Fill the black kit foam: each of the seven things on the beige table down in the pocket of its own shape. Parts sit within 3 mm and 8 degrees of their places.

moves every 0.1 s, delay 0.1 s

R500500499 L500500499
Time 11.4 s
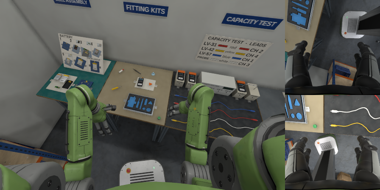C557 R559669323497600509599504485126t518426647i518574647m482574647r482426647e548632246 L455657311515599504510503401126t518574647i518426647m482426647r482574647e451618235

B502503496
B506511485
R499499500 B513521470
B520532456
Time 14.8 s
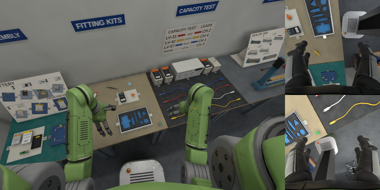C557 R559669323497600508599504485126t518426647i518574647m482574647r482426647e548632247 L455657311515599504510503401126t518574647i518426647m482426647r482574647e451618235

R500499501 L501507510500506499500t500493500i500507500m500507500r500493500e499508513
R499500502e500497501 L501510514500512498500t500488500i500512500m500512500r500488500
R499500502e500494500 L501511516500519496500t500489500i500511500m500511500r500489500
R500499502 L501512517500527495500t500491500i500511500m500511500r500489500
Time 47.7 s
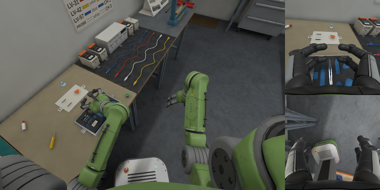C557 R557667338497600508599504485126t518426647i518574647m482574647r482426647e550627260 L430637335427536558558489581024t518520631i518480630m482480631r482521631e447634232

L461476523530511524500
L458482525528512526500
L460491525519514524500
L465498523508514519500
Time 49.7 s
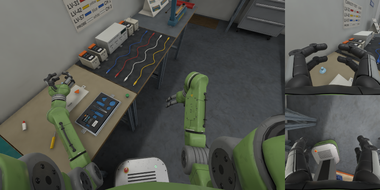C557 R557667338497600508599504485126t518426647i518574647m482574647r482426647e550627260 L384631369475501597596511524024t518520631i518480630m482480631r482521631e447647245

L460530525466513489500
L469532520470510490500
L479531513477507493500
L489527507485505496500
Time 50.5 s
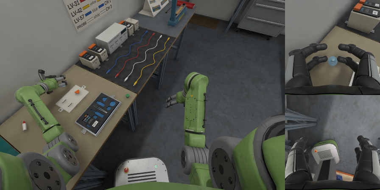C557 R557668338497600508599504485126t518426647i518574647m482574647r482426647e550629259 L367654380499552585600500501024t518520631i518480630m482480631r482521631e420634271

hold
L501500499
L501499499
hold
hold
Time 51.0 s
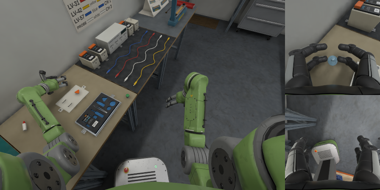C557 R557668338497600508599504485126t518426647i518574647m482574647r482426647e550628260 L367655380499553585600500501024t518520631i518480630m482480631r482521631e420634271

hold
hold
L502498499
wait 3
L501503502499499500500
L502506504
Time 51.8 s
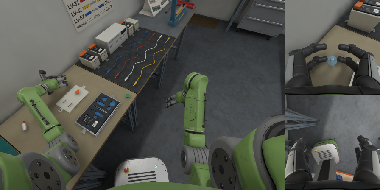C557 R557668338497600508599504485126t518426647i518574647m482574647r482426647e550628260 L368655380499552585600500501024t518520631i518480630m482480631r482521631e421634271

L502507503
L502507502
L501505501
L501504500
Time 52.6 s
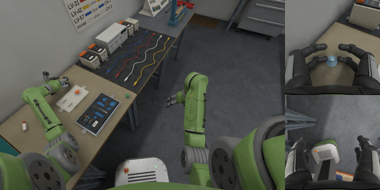C557 R557668338497600508599504485126t518426647i518574647m482574647r482426647e550628259 L368660382498553585600500502024t518520631i518480630m482480631r482521631e421634272

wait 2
Lt500494500i500505500m500505500r500495500
hold
Li500505500m500505500r500495500
Lt500497500i500505500m500505500r500495500
Lt500498500i500505500m500505500r500495500
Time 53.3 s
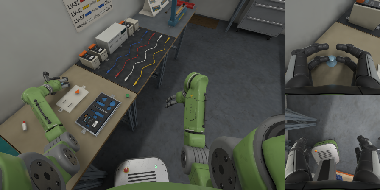C557 R557668338497600508599504485126t518426647i518574647m482574647r482426647e550628260 L368660382498553585600500502014t518515631i518484630m482484631r482516631e421634272

Lt500497500i500505500m500505500r500495500
Lt500497500i500505500m500501500r500499500
Lt500496500i500505500m500500499r500500499
Lt500496500i500505500r500500499
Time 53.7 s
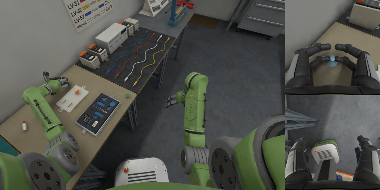C557 R557668338497600508599504485126t518426647i518574647m482574647r482426647e550628260 L368660382498553585600500502006t518512631i518490631m482487632r482513631e421634272

Lt500496500i500505500
Lt500496500
Lt500498500i500501500
L501496499t500499498i500503497m500504498r500496498
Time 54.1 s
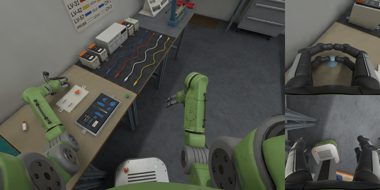C558 R557668338497600508599504485126t518426647i518574647m482574647r482426647e550628259 L368660382498553585600500502000t518508631i518494631m482487631r482514631e421634272

L501490499i500503497
L507485496t500498498i500504497m500505498r500495498
L518483492500499500500t500498499i500504499
L531484486500498500500m500504499r500496499
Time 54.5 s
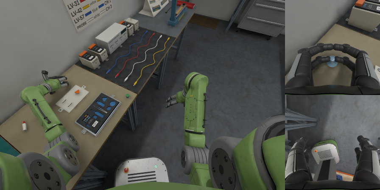C558 R557668338497600508599504485126t518426647i518574647m482574647r482426647e550628259 L369657381498553585600500502000t518508630i518495630m482488630r482513630e421634271

L542485482500496501500
L551488478500495500500
L556490476500494500500i500503498
L557492475500493500500
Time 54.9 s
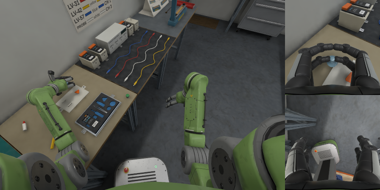C557 R557668338497600508599504485126t518426647i518574647m482574647r482426647e550628260 L385651374493553584600500508000t518508631i518495631m482488631r482513631e433641262

L558494474500492500500
L558496474500492500500
L559497474500492500500t500499499
L559499474500492500500
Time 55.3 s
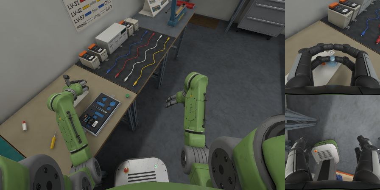C557 R557668338497600508599504485126t518426647i518574647m482574647r482426647e550628260 L408648364484554583598501519000t518508631i518495630m482488631r482513631e447645247

L559499475501493500500
L558501475501493500500i500502498
L556502475500494500500
L550503478500495500500
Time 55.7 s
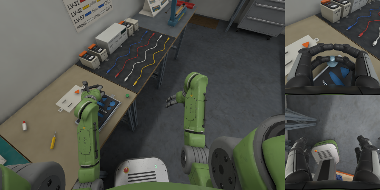C557 R557668338497600508599504485126t518426647i518574647m482574647r482426647e550629260 L429648355475553581596501529000t518508631i518495630m482488631r482513631e451645232

L543505481500497500500
L533507485500498499500
L524508489
L516509493
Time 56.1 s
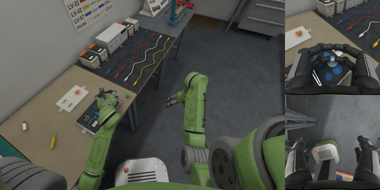C557 R557668338497600508599504485126t518426647i518574647m482574647r482426647e550629260 L450650345470553579593501535000t518508630i518495630m482488631r482513631e446644227

L508509496
L502507498
L500504499
hold
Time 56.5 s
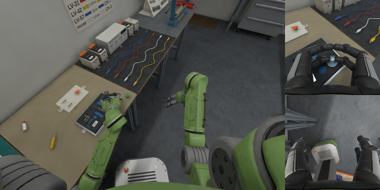C557 R557668338497600508599504485126t518426647i518574647m482574647r482426647e550629260 L454653344470553579593500536000t518508630i518495630m482488631r482513631e445644226

L500500500
hold
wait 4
L499500498
hold
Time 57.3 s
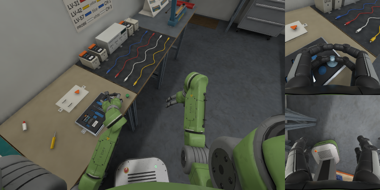C557 R557668338497600508599504485126t518426647i518574647m482574647r482426647e550629260 L454654344470553579594500535000t518508630i518495630m482488631r482513631e445644226

hold
hold
L500503499
L500506499
L500507499i500502499
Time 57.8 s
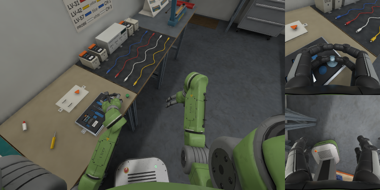C557 R557668338497600508599504485126t518426647i518574647m482574647r482426647e550629260 L454654344470553579594500535000t518508630i518495630m482488631r482513631e445644226

L499506499
L499504499
L500503498r500496498
L500502498
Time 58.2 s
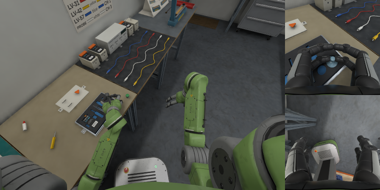C557 R557668338497600508599504485126t518426647i518574647m482574647r482426647e550629260 L454657344470553579594500535000t518508630i518495630m482488631r482513631e445644225

hold
hold
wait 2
L499498499
L499496499
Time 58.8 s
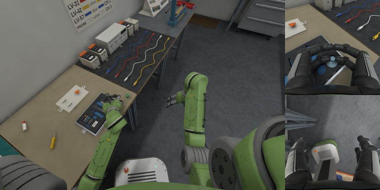C557 R557668338497600508599504485126t518426647i518574647m482574647r482426647e550629260 L454657344470553579594500535000t518508630i518495630m482488631r482513631e444644225

L500495499
L500495499
hold
hold
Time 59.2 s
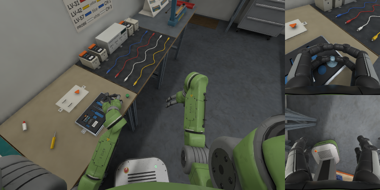C557 R557668338497600508599504485126t518426647i518574647m482574647r482426647e550629260 L454656344470553579594500535000t518508630i518495630m482488631r482513631e445644225

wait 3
L500501500
L501503500
L500504500
L500503500
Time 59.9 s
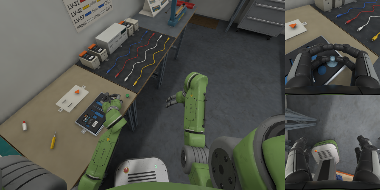C557 R557668338497600508599504485126t518426647i518574647m482574647r482426647e550629260 L454656344470553579594500535000t518508630i518495630m482488631r482513631e445644226

hold
L500500499
hold
hold
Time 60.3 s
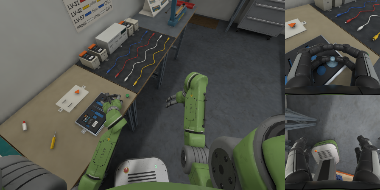C557 R557668338497600508599504485126t518426647i518574647m482574647r482426647e550629260 L454657344470553579594500535000t518508630i518495630m482488631r482513631e445644225

hold
Lt500500499i500501499m500503498r500497498
Lt500504500i500495500m500499499r500500499
Lt500509501i500489501m500496500r500503500
Lt500509501i500488501m500495500r500504500
Lt500506500m500495500r500504500
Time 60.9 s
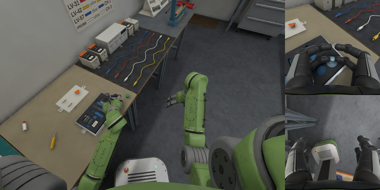C557 R557668338497600508599504485126t518426647i518574647m482574647r482426647e550629260 L454657344470553579594500535005t518512631i518491630m482486630r482514631e445644225

Lm500497500
Lm500499500
hold
Lt500499500
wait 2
L500494499t500506500i500495500m500495500r500505500
L499487499t500509500i500492500m500492500r500508500
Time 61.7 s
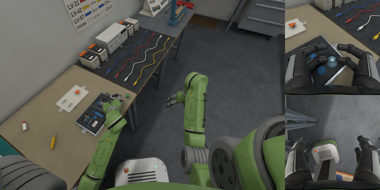C557 R557668338497600508599504485126t518426647i518574647m482574647r482426647e550629260 L454657344470553579594500535019t518517631i518482631m482482631r482518631e445644225

L493480502498500500500
L483477506495500499500
L468479512490501496500
L455485517485501494500
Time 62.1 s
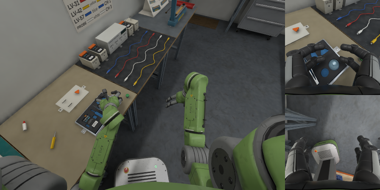C557 R557668338497600508599504485126t518426647i518574647m482574647r482426647e550629260 L451650345470556577594501535035t518526631i518475631m482475631r482525631e447644229

L446490520481502493500
L443495522478502492500
L442499523476503492500
L441502522475503492500
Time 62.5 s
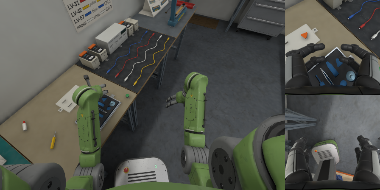C557 R557668338497600508599504485126t518426647i518574647m482574647r482426647e550629260 L433647352477573564594501533036t518526631i518474631m482474631r482526631e449641250

L442507520476502492500
L446510518478502493500
L456513515483502495500
L465515511488501497500
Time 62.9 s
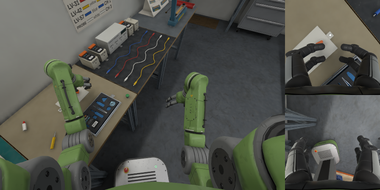C558 R557668338497600508599504485126t518426647i518574647m482574647r482426647e550629259 L409650360489593536596500529036t518526631i518474631m482474631r482526631e436628277

L477516507493500499500
L486515504496500500500
L495513502
L499510500
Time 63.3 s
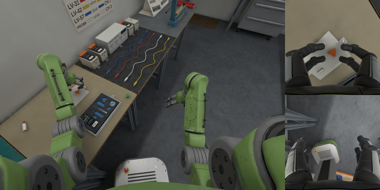C558 R557668338497600508599504485126t518426647i518574647m482574647r482426647e550629259 L396656364494598520596500527036t518526631i518474631m482474631r482526631e429622286

L501506499
hold
hold
L501500499
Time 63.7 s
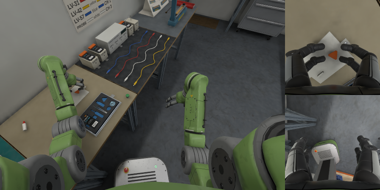C558 R557668338497600508599504485126t518426647i518574647m482574647r482426647e550628259 L395659365494598520596501527036t518526631i518474631m482474631r482526631e429623286

hold
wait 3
L501499500
hold
hold
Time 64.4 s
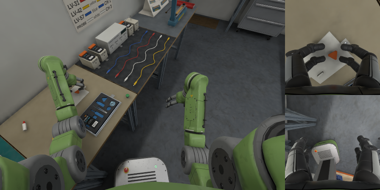C558 R557668338497600508599504485126t518426647i518574647m482574647r482426647e550628259 L395660365494598520596501527036t518526631i518474631m482474631r482526631e429623286

hold
L501502500
L501506500501500499500
L501507500
L500505500
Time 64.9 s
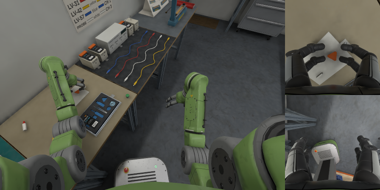C558 R557668338497600508599504485126t518426647i518574647m482574647r482426647e550628259 L395661365494598520596500527036t518526631i518474631m482474631r482526631e429623286

L500504499
hold
L501501499
hold
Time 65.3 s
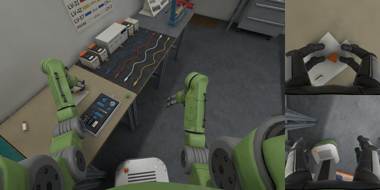C558 R557668338497600508599504485126t518426647i518574647m482574647r482426647e550628259 L395663365495598520596500527036t518526631i518474631m482474631r482526631e429624285

hold
L500499499
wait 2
Lt500494500i500505500m500505500r500495500
hold
Lt500495500i500505500m500505500r500495500
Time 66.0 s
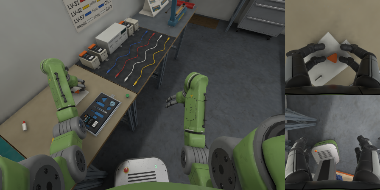C558 R557668338497600508599504485126t518426647i518574647m482574647r482426647e550628259 L395663366495598520596500527031t518523631i518476631m482476631r482524631e429624285

Li500505500m500505500r500495500
Lt500498500i500504500m500504500r500496500
Lt500498500m500503500
Lt500499500m500501500r500499500
Lt500500499i500503498m500504498r500496498
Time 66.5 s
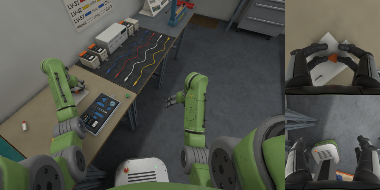C558 R557668338497600508599504485126t518426647i518574647m482574647r482426647e550628259 L395663366495598520596500527020t518519631i518483631m482481631r482519631e429624285

Lt500499498i500505497m500506497r500494497
Lt500499499
L501497499t500498500i500504499m500507498r500493498
L501491499
L506485498500502500500t500499500r500493497
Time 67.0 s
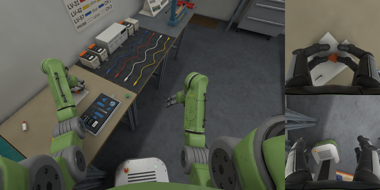C558 R557668338497600508599504485126t518426647i518574647m482574647r482426647e550629259 L395663365495598520596500527014t518518629i518487628m482481631r482519631e429624285

L515481495500506500500t500500501i500495502m500502499r500498499
L528481492500512500500m500502499e510504497
L541484488500518500500
L550489486499524500500i500498501m500503499
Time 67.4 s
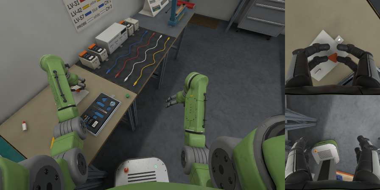C558 R557667338497600508599504485126t518426647i518574647m482574647r482426647e550628259 L401656364496598521598500519015t518517630i518485630m482481631r482518631e431624285

L556492484499529500500r500497499
L557497484499531499500
L556501483499530499500m500504498
L551503484499525499500r500496498
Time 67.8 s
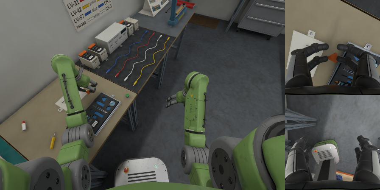C557 R557667338497600508599504485126t518426647i518574647m482574647r482426647e550628260 L423652358503598521598501481017t518517630i518483630m482481631r482519631e439626278

Re500501501 L542506486499519499500e514500485
L532508490499513499500
L522510493500507500500m500505498r500495498
L513511496500503500500
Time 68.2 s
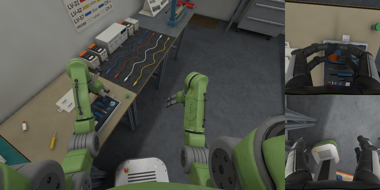C557 R557668338497600508599504485126t518426647i518574647m482574647r482426647e550629260 L441655352509598518589500454017t518517630i518483631m482481631r482519631e445628272

L506510497
L501506499
L500503499m500506497r500494497
hold
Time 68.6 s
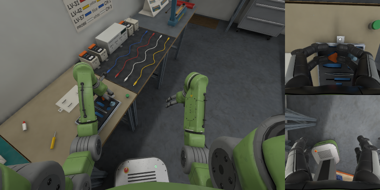C557 R557668338497600508599504485126t518426647i518574647m482574647r482426647e550629260 L444659351509598518587501451017t518517630i518483631m482482631r482519631e447630270

hold
Lm500507497r500493497
hold
Lr500493496
hold
Lm500508497r500492496
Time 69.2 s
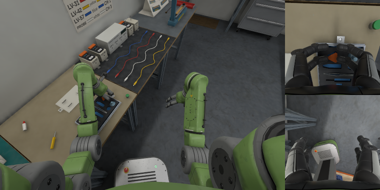C557 R557668338497600508599504485126t518426647i518574647m482574647r482426647e550629260 L444660351510598518587500451017t518517630i518483631m482481631r482519631e447630270

L500501499500501500500
L499503499
L499504499500501500500m500509496
Lr500491496
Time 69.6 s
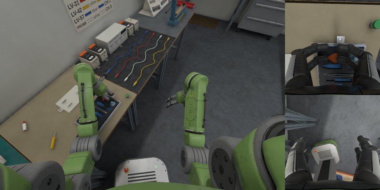C557 R557668338497600508599504485126t518426647i518574647m482574647r482426647e550629260 L444661351510598518587500451017t518517630i518483631m482481632r482518631e447631270

L500501499m500509495
hold
Lm500510495
L500500499r500490495
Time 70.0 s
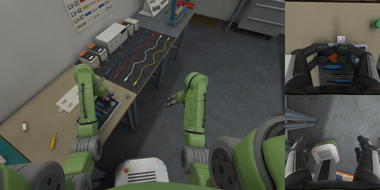C557 R557668338497600508599504485126t518426647i518574647m482574647r482426647e550629260 L444661351510598518587500450017t518517630i518483631m482481631r482519631e447631270

Lm500510495
hold
Lm500511494r500489495
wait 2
Lt500506500i500494500m500505495r500495495
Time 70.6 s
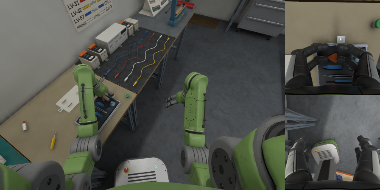C557 R557668338497600508599504485126t518426647i518574647m482574647r482426647e550629260 L444662351510598518587500450017t518517630i518483631m482482631r482519631e447631270

Lt500509500i500491500m500501495r500499495
Lt500507500m500500495r500500495
Lm500499497r500501497
Lm500498499r500502499
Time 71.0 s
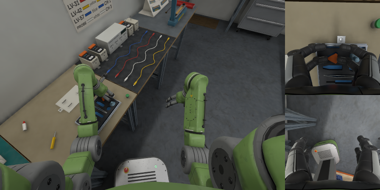C557 R557668338497600508599504485126t518426647i518574647m482574647r482426647e550629260 L444662351510598518587500450032t518525631i518476631m482481628r482519628e447631270

Lm500497501r500503501
Lm500495503r500505503
Lm500495504r500504504
Lr500503503
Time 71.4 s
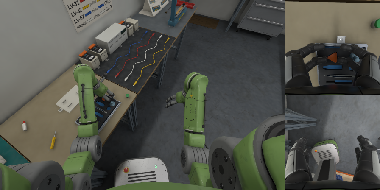C557 R557668338497600508599504485126t518426647i518574647m482574647r482426647e550629260 L444662351510598518587500450035t518525631i518474631m482478628r482522628e447631270

hold
hold
L500497499
L500494499
L500494499
